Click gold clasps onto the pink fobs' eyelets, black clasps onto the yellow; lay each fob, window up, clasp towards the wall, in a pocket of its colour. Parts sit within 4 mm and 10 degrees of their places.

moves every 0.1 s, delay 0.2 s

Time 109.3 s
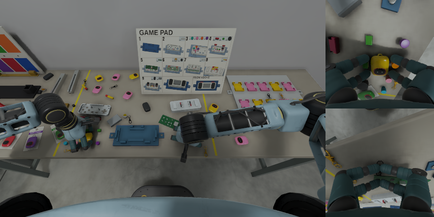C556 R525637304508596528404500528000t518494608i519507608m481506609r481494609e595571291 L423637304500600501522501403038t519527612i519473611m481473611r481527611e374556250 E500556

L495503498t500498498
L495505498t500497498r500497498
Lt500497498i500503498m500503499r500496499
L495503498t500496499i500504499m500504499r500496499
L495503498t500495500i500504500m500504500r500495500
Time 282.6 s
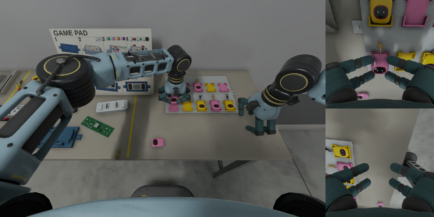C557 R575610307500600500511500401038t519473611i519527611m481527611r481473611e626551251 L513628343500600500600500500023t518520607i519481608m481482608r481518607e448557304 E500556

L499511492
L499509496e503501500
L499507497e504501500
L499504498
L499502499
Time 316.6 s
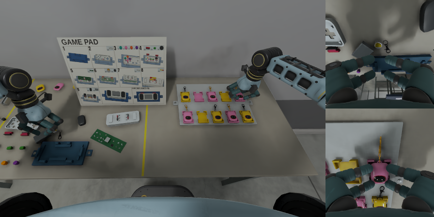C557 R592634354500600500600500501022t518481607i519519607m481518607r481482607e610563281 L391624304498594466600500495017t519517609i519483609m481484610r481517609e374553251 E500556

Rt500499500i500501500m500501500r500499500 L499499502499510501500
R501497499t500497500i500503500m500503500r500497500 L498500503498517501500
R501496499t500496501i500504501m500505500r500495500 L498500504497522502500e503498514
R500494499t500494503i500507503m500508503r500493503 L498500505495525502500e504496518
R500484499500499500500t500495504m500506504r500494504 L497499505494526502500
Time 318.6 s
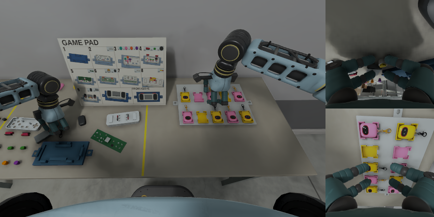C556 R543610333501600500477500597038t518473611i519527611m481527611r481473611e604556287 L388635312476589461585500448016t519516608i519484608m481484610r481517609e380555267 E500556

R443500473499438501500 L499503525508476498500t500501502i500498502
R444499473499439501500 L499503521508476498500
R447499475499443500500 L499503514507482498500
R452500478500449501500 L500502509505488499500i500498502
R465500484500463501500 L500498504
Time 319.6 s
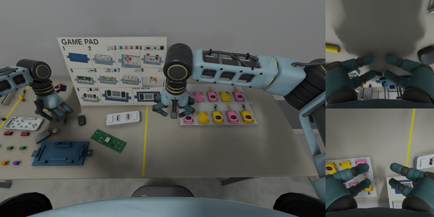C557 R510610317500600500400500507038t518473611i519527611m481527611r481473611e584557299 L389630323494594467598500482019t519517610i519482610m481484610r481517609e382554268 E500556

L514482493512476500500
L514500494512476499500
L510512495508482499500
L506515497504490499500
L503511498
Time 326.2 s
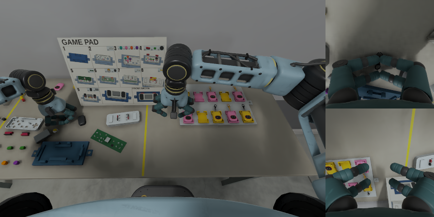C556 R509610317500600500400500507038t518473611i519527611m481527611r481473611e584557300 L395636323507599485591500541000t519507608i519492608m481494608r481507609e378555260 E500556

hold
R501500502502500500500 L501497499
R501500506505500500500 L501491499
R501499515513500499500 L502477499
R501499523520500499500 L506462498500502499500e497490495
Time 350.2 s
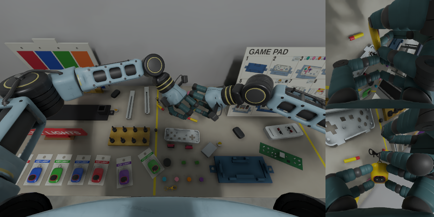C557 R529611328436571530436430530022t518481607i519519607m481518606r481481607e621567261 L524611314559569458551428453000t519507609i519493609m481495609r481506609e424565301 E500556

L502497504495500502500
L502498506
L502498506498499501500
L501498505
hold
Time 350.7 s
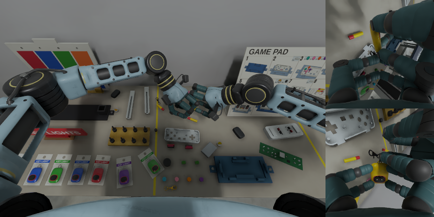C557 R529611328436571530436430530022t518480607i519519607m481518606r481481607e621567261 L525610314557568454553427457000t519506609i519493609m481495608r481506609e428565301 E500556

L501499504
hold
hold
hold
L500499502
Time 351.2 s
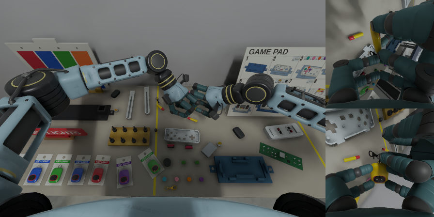C557 R529611329436571529436429531022t518480607i519519607m481517606r481482606e621567261 L525610315557568454553427457000t519506609i519493609m481495608r481506609e428565301 E500556

Ri500485490r500514491 L499499501
L498499499
L497499497
L497499496e498497500
L497499495i500507495r500493495e498497500
Lt500499498i500503497m500503497r500497497e501497501
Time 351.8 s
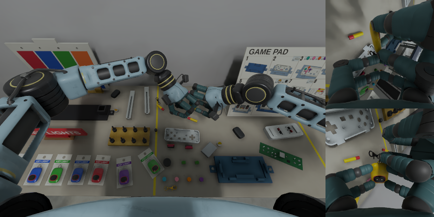C557 R529611328436571529436429531022t518480607i519519607m481517606r481483606e621567261 L525610314557569455554427457000t519506609i519493609m481495608r481506609e427565301 E500556

L498499497t500505499i500496499m500495499r500505499
Lt500510501i500491501m500489501r500510501
Lt500510501i500490501r500510501
Lt500509501r500507501
Lt500506500
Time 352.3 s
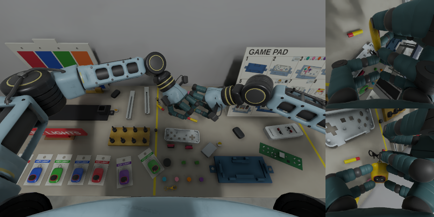C557 R528611328436571529436429531023t518480607i519519607m481517606r481483606e621567261 L524610313557568454554427458004t519510608i519490608m481491608r481509608e426564301 E500556

Li500499500
hold
L498499496
R500500501 L496499493t500499501
R502500503 L494499489
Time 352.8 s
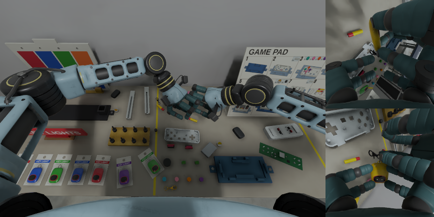C557 R528611328436571529436430530023t518480607i519519607m481517606r481483606e621567261 L524610313557568454554427458020t519520609i519483609m481484610r481516609e426564301 E500556

R505499506 L490499487t500497500
R515499505 L482499489
R526499503499502500500 L473499494502501500500
R540499499493507500500 L464499501506504502500
R553499496486514500500t500510493i500484488m500488491r500512492 L459499508511508505500
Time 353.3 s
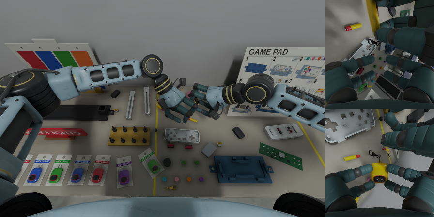C557 R531611329436571529436430530023t518480607i519519607m481517606r481483606e621567260 L521610309557569454554427458018t519518609i519483609m481484610r481516609e422564300 E500556

R564499491477524500500 L457499516518514509500
R572499485471532500500 L458498522524519512500e492474500
R577498478467538500500 L458498526526523514500e498473502
R579498472466542500500 L458498528527525516500e501472503
R579498469467544499500 L457498529525526518500
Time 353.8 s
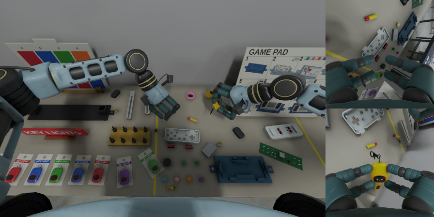C557 R554611327443577527447440560022t518480607i519519607m481517606r481483606e626557248 L505610314545581462552441438018t519517609i519483609m481484610r481516609e413559298 E500556

R579499468468546498500 L457498529524527520500
R579499471470547496500 L457498529522528521500
R580499474472548495500 L458499529520529523500
R580499480474549494500e498490486 L458499529518529524500
R580499485476550494500e499495494 L458499529516529525500
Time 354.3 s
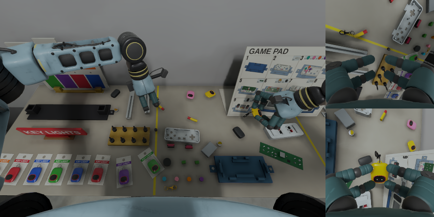C556 R591611314461590519508483598022t518480607i519519607m481517606r481483606e627541230 L484610328508599486528485405017t519517609i519483609m481484610r481516609e413547298 E500556

R580499491478551493500 L458499529514529527500
R580499496480551491500 L458499529512528528500
R580499502483552490500 L457500529509527530500
R579499508485552489500m500489492r500509495 L457502529508526531500e512489503
R576501511488551488500i500484487m500498501r500501502 L459507528506525531500
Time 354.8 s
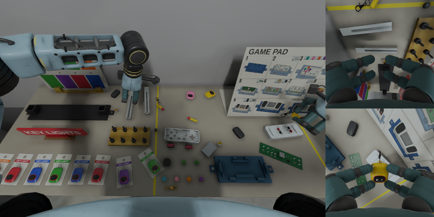C556 R623611309477597510567508574022t518480607i519519607m481516606r481485605e627541230 L467610340475596510491507401017t519517609i519483609m481484610r481516609e415542299 E500556

R570504514490547488500t500511492i500484486m500501502r500499503 L462514526504522530500
R553508514493537490500 L470522520503517524500
R535512513495525493500 L479526514502511517500
R517511509498514495500 L489522507501506509500
R506507506 L494514502
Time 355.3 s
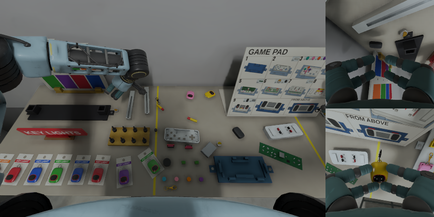C557 R654612314495600502599504512023t518480607i519519607m481509602r481491602e627551242 L450614352444577530456503410017t519517609i519483609m481484610r481516609e419541300 E500556

R501503502 L498506500
Ri500483485m500501503r500498503
R499500500500500499500
L499500499
L499500499
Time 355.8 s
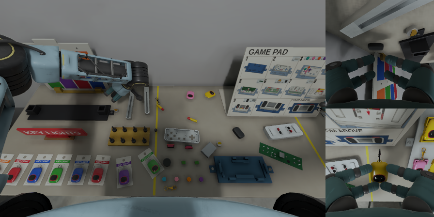C557 R659615317499600500600501500023t518480607i519519607m481509602r481491603e626555247 L447620354440572534451500413017t519517609i519483609m481484610r481516609e422544301 E500556

Rt500512491i500483484m500502502
B500497500
B500489500
B500477500
B500466499
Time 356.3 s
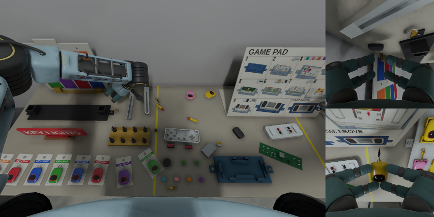C557 R659615317500600500600500500023t518480607i519519607m481508603r481491603e627556247 L448620354440572534451500413017t519517609i519483609m481484610r481516609e422544301 E500556

B500457499
Rt500512490i500483483m500503503r500497503 B500450499
B500447499
B500447499
B500449499
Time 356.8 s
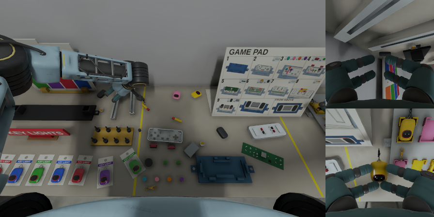C557 R659616317500600500600500500023t518479607i519519607m481509604r481491604e629556247 L448620354440572534451500413017t519517609i519483609m481484610r481516609e425544301 E500556

Rt500511491i500484485m500504504r500495504 B500454499
Rt500509493i500487488m500508505r500492506 B500463499
B501473499
Rt500509496i500492499m500492494r500508494 B501484500
Rt500500502i500504507m500499501r500502500
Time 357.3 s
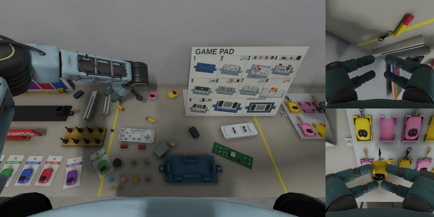C557 R658616317500600500600500500010t518484606i519510602m481513607r481486608e626555247 L447620354440572534451500413017t519517609i519483609m481484610r481516609e421544301 E500556

Rt500502503i500502508m500497502r500504501 B500503500
Rt500502503i500501507m500499504r500502503
Rm500497502r500503502
Rt500505500i500496501m500496500r500504500
Rt500505500i500495500m500495500r500505500
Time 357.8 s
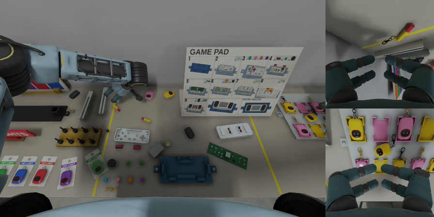C557 R659615317500600500600500500006t518488609i519510608m481511609r481490608e627555247 L447621354440573534451500413017t519517609i519483609m481484610r481516609e422544301 E500556

Rt500505500i500496500
Rt500501499i500498499m500498499r500502499
Rt500505496i500491494m500491494r500508494
Rt500509493i500486488m500486488r500514488
Rt500510492i500484486m500484486r500516486
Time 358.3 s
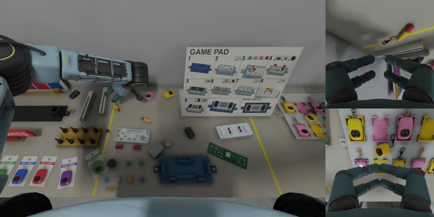C557 R659615317500600500600500500000t518493609i519506609m481507609r481494609e626556247 L447620354440572534451500413017t519517609i519483609m481484610r481516609e422544301 E500556

Rt500509492i500486486m500486486r500515486
Ri500487487r500514487
Rt500507493i500488487m500487487r500513487
Rm500488487r500512487
Rt500506493i500489487r500511487
Rt500504495i500492491m500491490r500508490
R498499499t500501498i500497495m500496495r500504495 B500499500
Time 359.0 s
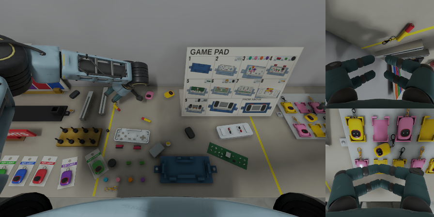C557 R659616317500600500600500500000t519494607i519504607m481505607r481495607e626556247 L447620354440572534451500413017t519517609i519483609m481484610r481516609e422544301 E500556

R496499500t500497501i500502500m500501499r500499499 B499498500
R495499500t500496502i500504501m500504501r500497501 B499497500
R494499500r500497501 B499495500
R492499501m500501500r500499500 B498494500
R490499502t500499501i500502502m500501502r500498502 B498493500
R488499501t500500501i500501502r500499502 B498491500
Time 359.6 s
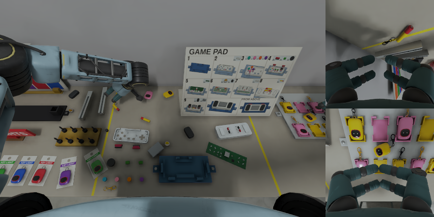C557 R658615317500600500600500500001t519490607i519507607m481508607r481492607e627555247 L448620354440572534451500413017t519517609i519483609m481484610r481516609e422544301 E500556

R487499502t500501501i500500502m500499502r500500502 B497490500
R486499503t500502501i500498501m500498501r500502501 B497489500
R485499503t500503500m500497500r500503500 B497489500
R483498503t500503500i500497500r500503500 B496488500
R482499504t500503497i500495495m500494495r500505495 B496487500
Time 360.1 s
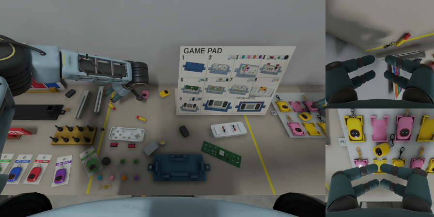C557 R653616319500600500600500500002t519490609i519508609m481508609r481491609e627555247 L448620354440572534451500413017t519517609i519483609m481484610r481516609e422544301 E500556

R481498503t500507493i500488489m500488489r500511489 B496486500
R481499504t500510491i500484485m500484484r500515485 B496485500
R480499504t500506495i500490491m500489490r500510491 B496485500
R480499505t500502498i500496496m500495495r500505496 B496485500
R479499505t500498501i500501500m500500499r500500499 B495484500
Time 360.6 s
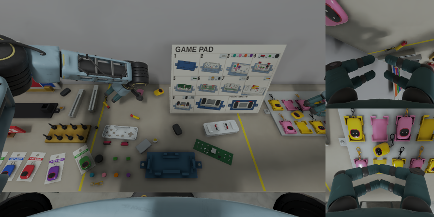C557 R646615321500600500600500500000t519494606i519504606m481505607r481495606e627555246 L448620354440572534451500413017t519517609i519483609m481484610r481516609e422544301 E500556

R478499505t500497502i500503501m500502501r500498501 B495484500
R479499504r500498501 B495484500
R479499504t500499500i500501500m500500499r500499500 B495484500
R478499505t500505496i500493494m500493493r500507494 B496484500
R479499505t500502501i500499502m500500501r500500502 B496485500
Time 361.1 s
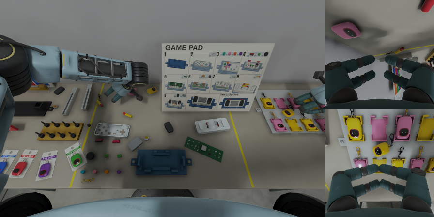C557 R637615323500600500600500500000t519491608i519507607m481507608r481492607e627556247 L448620354440572534451500413017t519517609i519483609m481484610r481516609e423544301 E500556

R479499505 B496485500
R480499504t500501502m500502503 B496485500
R481499504t500499499i500500499m500502499r500499499 B496486500
R482499504t500503497i500495495m500496496r500504495 B496487500
R482499504t500507493i500488489m500489490r500511489 B496488500
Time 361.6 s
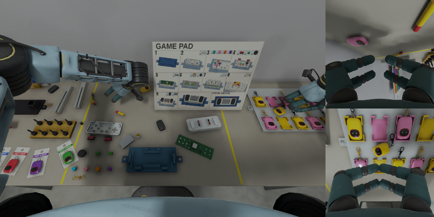C557 R629615325500600500600500500000t519492609i519506609m481507609r481492609e626557249 L448620354440572534451500413017t519517609i519483609m481484610r481516609e422544301 E500556

R483499503t500510491i500485486m500485486r500514486 B496488500
R484499503t500506495i500491492m500491493r500509493 B497489500
R487499502t500502499i500496497m500497498r500503498 B497490500
R488499502t500499501i500501500m500502501r500498501 B498492500
R489499502t500497501i500503501m500504502r500496502 B498493500
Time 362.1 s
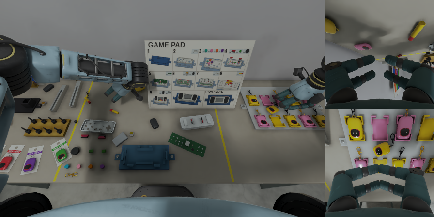C557 R622615328500600500600500500000t519493606i519503606m481505605r481495605e625559251 L448620354440572534451500413017t519517609i519483609m481484610r481516609e422544301 E500556

R490499502i500503501 B498494500
R492499501 B498495500
R494499500t500503498i500496497m500496497r500504497 B499496500
R495499500t500508494i500489491m500489491r500511491
Rt500511492i500485487m500484487r500516487
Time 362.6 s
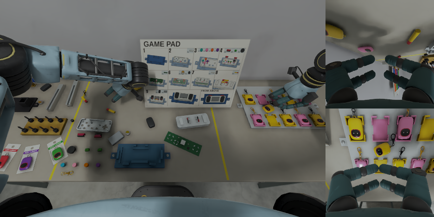C557 R618615329500600500600500500000t519490608i519507607m481508608r481491607e625560252 L447620354440572534451500413017t519517609i519483609m481484610r481516609e422544301 E500556

Rt500508494i500488490m500488490r500512491
Rt500504497i500493495m500493495r500507496
Rt500501499i500498498m500498498r500502499
Rt500497502i500503502m500502502r500497502
Rt500497502i500504502m500504502r500496502
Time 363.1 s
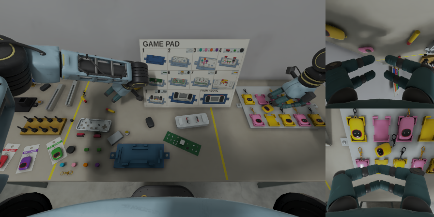C557 R617615329500600500600500500000t519493606i519503605m481505605r481495605e625560252 L448620354440572534451500413017t519517609i519483609m481484610r481516609e422544301 E500556

hold
Rt500499500i500501500m500501500r500499500
Rt500505496i500492494m500492494r500508494
Rt500510492i500486488m500486488r500514488
Rt500510492i500486488m500486488r500514488
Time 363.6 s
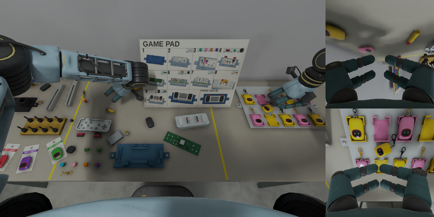C557 R617615329500600500600500500000t519491607i519506606m481507607r481492606e625560252 L448620354440572534451500413017t519517609i519483609m481484610r481516609e422544301 E500556

Rt500506496i500492493m500491493r500509493
Rt500502499i500497498m500496497r500504498
Rt500499500i500500499m500499499r500501499
Rt500490505i500510506m500509505r500491505
Rt500478508i500525510m500524509r500476509
Rt500473509i500532511m500531510r500470510
Ri500525507m500524507r500476507
Rt500490503m500513503r500487503
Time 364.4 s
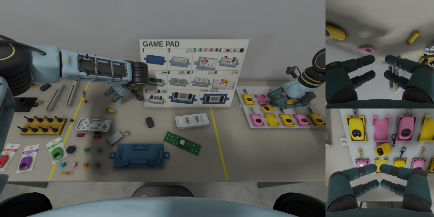C557 R617615329500600500600500500011t519484610i519511609m481512609r481487609e625560252 L448620354440572534451500413017t519517609i519483609m481484610r481516609e422544301 E500556

Rt500497501i500505501r500496501
R499500499499501500500i500502500m500502500
R499501500498503501500t500499500i500501500m500501500r500499500
R499504501497507502500t500500499
R499506502495510502500
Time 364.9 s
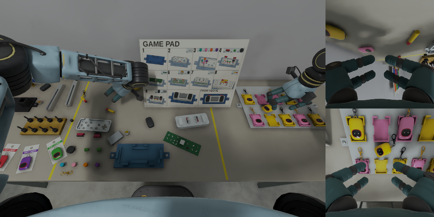C557 R617616329500600500600500500051t519466617i519534617m481533616r481467616e625560253 L448620354440572534451500413017t519517609i519483609m481484610r481516609e422544301 E500556

R499508502493512503500i500500499
R499509503492514503500m500500499
R499510503492514502500
R499511503491514502500t500499500r500501500
R499510502491514502500t500499500
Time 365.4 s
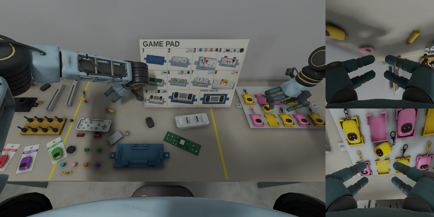C557 R617618330495600492599503485049t519467616i519533616m481533616r481467616e623564257 L448620354440572534451500413017t519517609i519483609m481484610r481516609e422544301 E500556

R499510503491515502500t500499500
R499510503491515501500t500499500
R499509503491513500500t500499500
R499507502493510500500t500499500m500501500
R499505501495508500500t500499500
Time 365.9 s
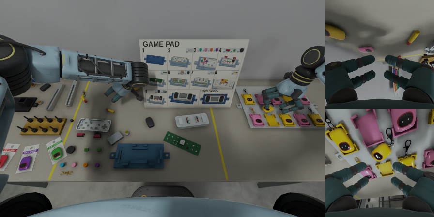C557 R617624331488597479592503462049t519467616i519532616m481532616r481468616e617569267 L448620354440572534451500413017t519517609i519483609m481484610r481516609e422544301 E500556

Rt500500501
R500501499t500500501
Rt500501500
Rt500500499
hold
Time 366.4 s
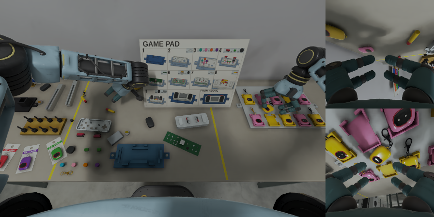C557 R617626332486596474588500453048t519468616i519532616m481532616r481468616e615570270 L448620354440572534451500413017t519517609i519483609m481484610r481516609e422544301 E500556

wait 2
R499500499
R499501499
R499504499
R499506499
R499509499
R499510499
R499510499
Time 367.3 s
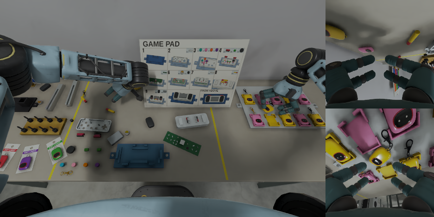C557 R617627332486596475588500453048t519468616i519532616m481532616r481468616e615570270 L448620354440572534451500413017t519517609i519483609m481484610r481516609e422544301 E500556

R499509499500500499500
R499507499
R499504499
hold
Rt500505496i500495496m500495496r500505496
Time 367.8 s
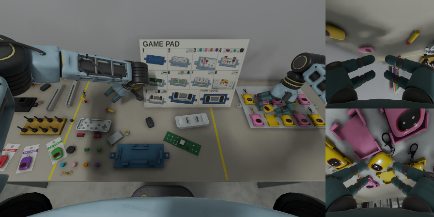C557 R617632332487596474588500453048t519468616i519532616m481532616r481468616e614572270 L448620354440572534451500413017t519517609i519483609m481484610r481516609e422544301 E500556

R499500498500498500500
R500500498500495500500i500495496r500505495
R501500497500492500500i500497499m500497499r500503499
R501500497500490500500t500503499i500495498m500496498r500504498
R501500497500488500500m500496499
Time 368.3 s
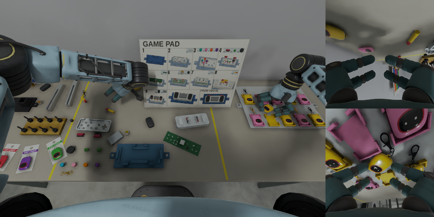C557 R617632332488596474590500456039t519472612i519528612m481528612r481473612e614572270 L448620354440572534451500413017t519517609i519483609m481484610r481516609e422544301 E500556

R502500497500487500500t500503499
R502501497500487500500t500502499m500498499r500502499
R502501497500487500500i500498499
R501501497500489500500i500499499m500500499r500500499
R501501498500492500500m500501500r500499500
